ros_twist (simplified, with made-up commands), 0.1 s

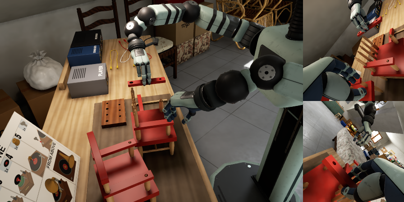R 572 -67 268, -1 29 -96, -2 96 29, 20, tips 13 27 105, 19 60 107, 1 59 108, -9 34 56. L 520 187 285, 15 -14 -98, -70 68 -21, 20, tips 13 -23 105, 18 -56 106, 4 -56 105, -10 -56 102. Base. Camera 663 666 714, -11 -80 -59, -98 18 -6

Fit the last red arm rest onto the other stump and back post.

right_twist: {linear: {x: -0.002, y: 0.000, z: -0.036}, angular: {x: 0.06, y: 0.07, z: 0.01}}
right_gripper: {position: 0.006}
right_thumb: {thumb_x: 0.000, thumb_y: 0.000, thumb_z: 0.000}
right_index: {index_x: 0.000, index_y: 0.000, index_z: 0.000}
right_middle: {middle_x: 0.000, middle_y: 0.000, middle_z: 0.000}
right_ring: {ring_x: 0.000, ring_y: 0.000, ring_z: 0.000}
left_twist: {linear: {x: 0.000, y: 0.000, z: 0.000}, angular: {x: 0.00, y: 0.00, z: 0.00}}
left_gripper: {position: 0.020}
left_thumb: {thumb_x: 0.000, thumb_y: 0.000, thumb_z: 0.000}
left_index: {index_x: 0.000, index_y: 0.000, index_z: 0.000}
left_middle: {middle_x: 0.000, middle_y: 0.000, middle_z: 0.000}
left_ring: {ring_x: 0.000, ring_y: 0.000, ring_z: 0.000}
cmd_vel: {linear: {x: 0.000, y: 0.000}, angular: {z: 0.00}}
